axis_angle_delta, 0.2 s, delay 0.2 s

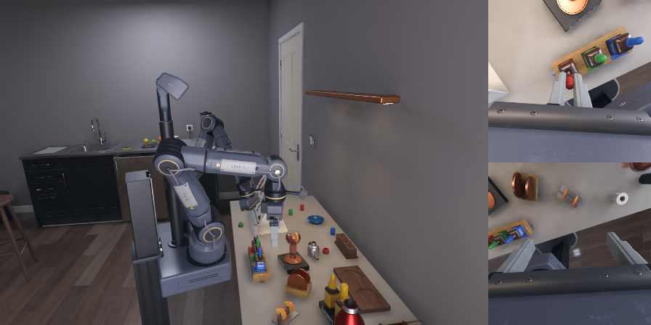R 239 -411 328, 0 0 -100, -50 -87 0, 110. L 321 -33 186, 18 -20 -96, -73 -68 0, 11. Base. Camera -149 -1202 808, 33 91 -26, 94 -35 -4

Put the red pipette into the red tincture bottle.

right position: 0.0 0.0 0.0
left position: 0.0 0.0 -5.5; gripper: 0.9
base: 0.0 0.0 0.0
